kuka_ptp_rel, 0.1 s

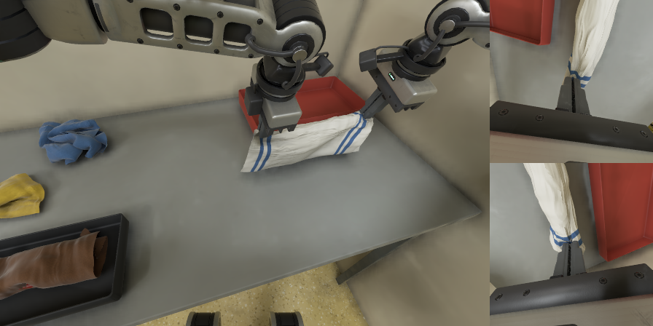R joints 111 56 -111 99 -87 69 -63, 515 -277 138, 29 8 -95, 92 24 30, 2. L joints 107 4 -102 90 -90 83 10, 452 -40 139, 29 8 -95, -92 -24 -30, 2. Torso joints 346. Base. Head 0 49. Camera 118 0 417, 66 0 -75, 0 -100 0

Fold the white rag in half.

R: PTP_REL {A1 -0.32, A2 2.53, A3 -0.37, A4 3.25, A5 -2.41, A6 -1.80, A7 1.40}
R: GRIP(0.3)
L: PTP_REL {A1 0.14, A2 -0.67, A3 -0.82, A4 2.35, A5 -1.74, A6 -0.24, A7 3.28}
L: GRIP(0.8)
